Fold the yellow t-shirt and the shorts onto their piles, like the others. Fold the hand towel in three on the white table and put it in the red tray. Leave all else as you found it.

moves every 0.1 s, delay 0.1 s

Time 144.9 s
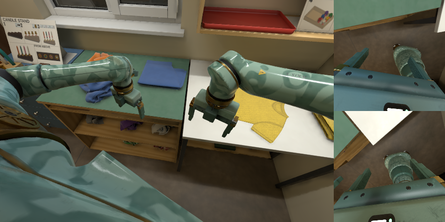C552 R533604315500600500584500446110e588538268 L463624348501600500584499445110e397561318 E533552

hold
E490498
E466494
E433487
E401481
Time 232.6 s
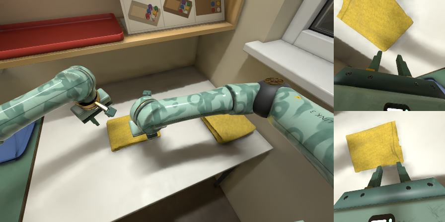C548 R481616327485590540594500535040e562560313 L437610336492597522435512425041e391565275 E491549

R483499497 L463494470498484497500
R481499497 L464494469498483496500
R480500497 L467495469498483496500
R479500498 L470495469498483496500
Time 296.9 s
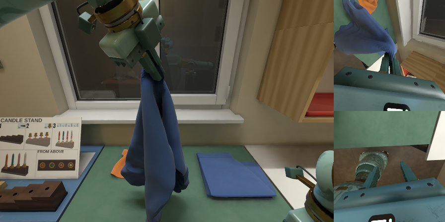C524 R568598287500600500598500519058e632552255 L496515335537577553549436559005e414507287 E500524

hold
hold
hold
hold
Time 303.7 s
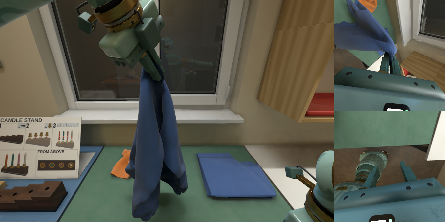C524 R568598287500600500598500519058e632552255 L496515335537577553549436559005e414507287 E500524

hold
hold
R499498500499502501500
R497497501497504503500
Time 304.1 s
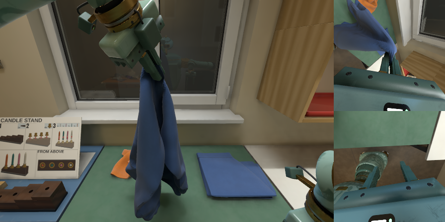C524 R567598287499600500598501518058e632551255 L496515335537577553549436559005e414507287 E500524

R496495503495506506500
R495494504494508507500
R494492505493510508500
R492491506492511510500
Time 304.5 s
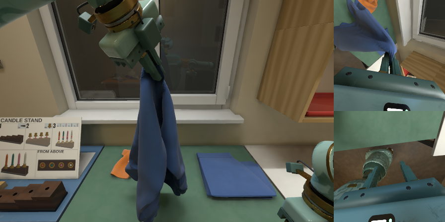C524 R566596288491599493599510508058e632551255 L496515335537577553549436559005e414507287 E500524

R492491506491511510500
R492491506491511510500
R492490506492511510500
R492490506492512510500
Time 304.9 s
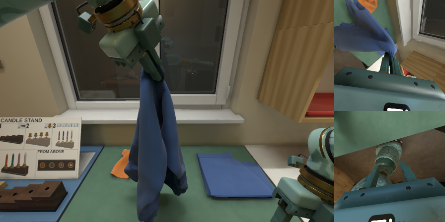C524 R562592292473594482596526488058e632551256 L496515335537577553549436559005e414507287 E500524

R492490506491512510500
R492490507491512511500
R493490507491511511500
R493490507491511510500
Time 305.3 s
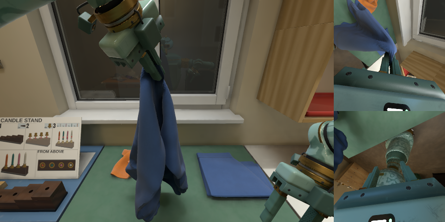C524 R559588294457587477588536470058e632551256 L496515335537577553549436559005e414507287 E500524

R492489507492512510500
R492489508492512510500
R492489508491512510500
R492489508491511510500
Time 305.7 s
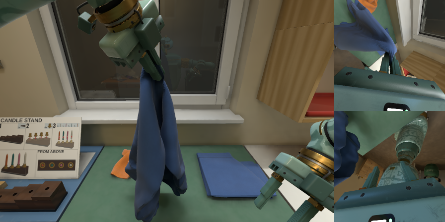C524 R556584298441576475576542450058e633552255 L496515335537577553549436559005e414507287 E500524

R493489508492511510500
R493489508492512510500
R493489508491512510500e501508496
R492489508491512511500e499518497
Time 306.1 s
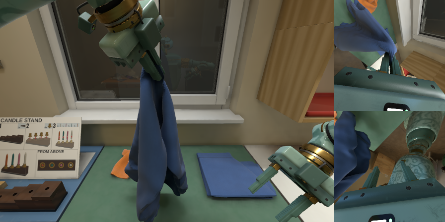C524 R553579302426563477559545433058e633553254 L496515335537577553549436559005e414507287 E500524

R492490508491512511500e498524497
R493489508491511510500e498523497
R493488509492511510500e498518497
R493488510492512510500e499514495
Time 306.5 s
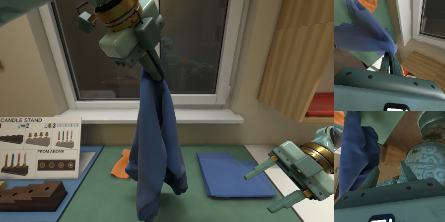C524 R549573306413547484537541417058e632563253 L496515335537577553549436559005e414507287 E500524

R493489509491512510500e499511494
R494489509491511510500e500509494
R494489510491512511500e501506493
R494489510492512511500e501505493
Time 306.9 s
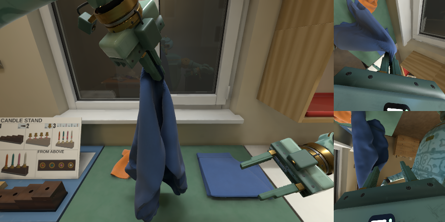C524 R546569310405531495516533407058e632567251 L496515335537577553549436559005e414507287 E500524

R494488510492512510500e501504493
R494489510491511510500e500507494
R495489510491512510500e499510494
R495489510492512510500e498512494
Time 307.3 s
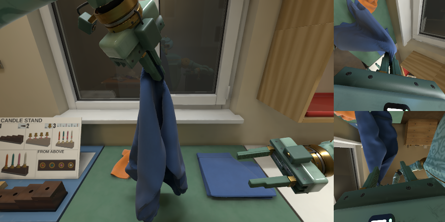C524 R544565315402519506498523403058e632569249 L496515335537577553549436559005e414507287 E500524

R495489510492511510500e498513494
R495489510492511510500e497513495
R495490509492511509500e496513495
R496491508493509508500e496512496
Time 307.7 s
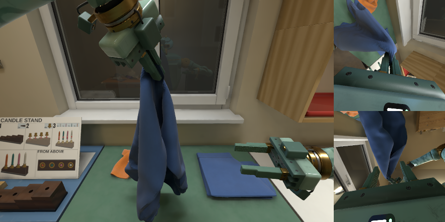C524 R542560320403505523477508403058e630575246 L496515335537577553549436559005e414507287 E500524

R498493506495507506500e497510497
R498495504497505505500e498508498
Re499504499
R500499500499501501500
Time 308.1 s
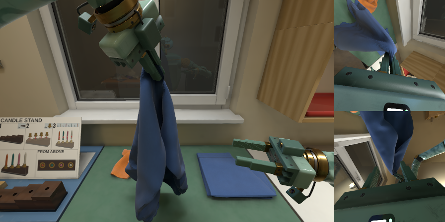C524 R541558322405500530470500405058e629578245 L496515335537577553549436559005e414507287 E500524

hold
hold
hold
hold
R499501498503500500500e497508499
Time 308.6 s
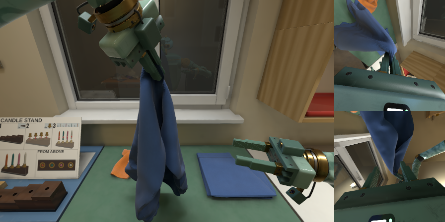C524 R542558322405500530470500405058e630578245 L496515335537577553549436559005e414507287 E500524

R498503497506501500500e494515497
R496506496510502501500
R495508495513502501500e487527491
R494510493515502502500
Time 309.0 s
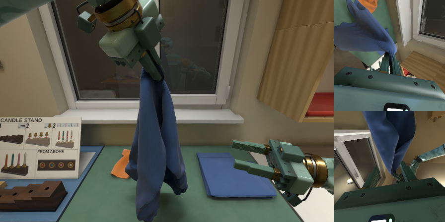C524 R540561320406495532467512406058e626586243 L496515335537577553549436559005e414507287 E500524

R493510493517503502500
R491510493518503502500
R491510493518503502500
R491509493518503502500
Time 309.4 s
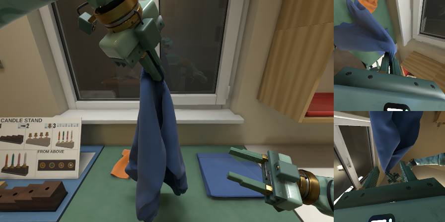C524 R537565318407483534462535414058e617600238 L496515335537577553549436559005e414507287 E500524

R490508494518503502500
R489507494518503502500
R489506494518503502500
R489505495518503502500
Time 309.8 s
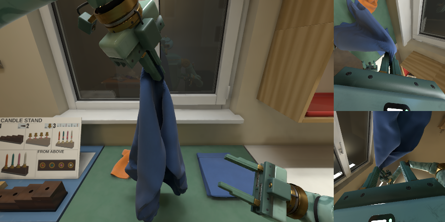C524 R533568316409473533458553426058e607609235 L496515335537577553549436559005e414507287 E500524

R489504496518502502500
R489503496518502502500
R489501497517503502500
R488500498517505502500
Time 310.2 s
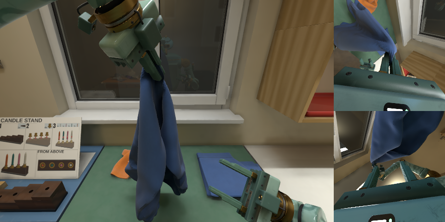C524 R529570314412462528453569445058e594617233 L496515335537577553549436559005e414507287 E500524

R488499499516506503500
R487499499516507504500
R486499499516508504500e460511496
R486499499515509504500
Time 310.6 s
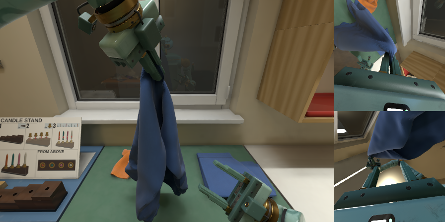C524 R523570314417450526444577471058e576624233 L496515335537577553549436559005e414507287 E500524

R485498499515509505500
R485498499515508505500
R485498499515508505500
R485498499514508504500
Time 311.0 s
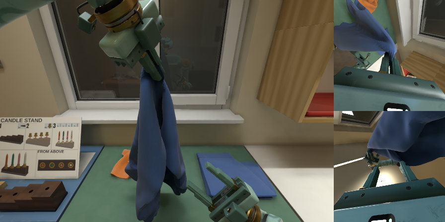C524 R517569314425438523436577497058e560625232 L496515335537577553549436559005e414507287 E500524

R487498499512507503500
R490498499509505502500
R493499499507503502500e493499502
hold
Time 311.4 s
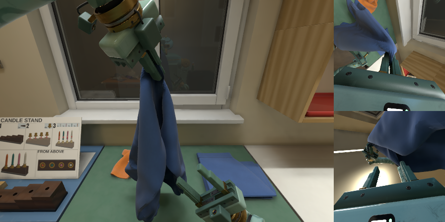C524 R512569314429432520433573513058e552625233 L496515335537577553549436559005e414507287 E500524

hold
R500499499
hold
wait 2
R498498501500500500503
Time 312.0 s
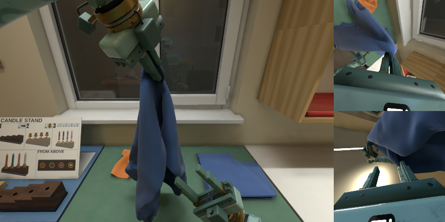C524 R512569314429432520433573513058e553625233 L496515335537577553549436559005e414507287 E500524

R496496503500500500504
R493494505
R490492506500501500503e499499508
R488490506
